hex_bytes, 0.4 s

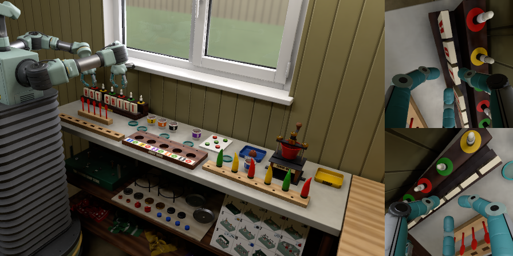R -396 613 1888, 5 97 24, -24 24 -94, 34, tips 0 -25 147, 22 12 147, -22 12 147. L -609 654 1993, 8 97 25, 23 -26 94, 34, tips 0 25 147, 22 -12 147, -21 -13 146. Base. Camera 809, 3 42 91, 100 -7 0

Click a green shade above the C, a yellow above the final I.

80C803802800800800C298008008008008008008008008007F47FE7FF800800800C2D80080080080080080080080080082B53877E
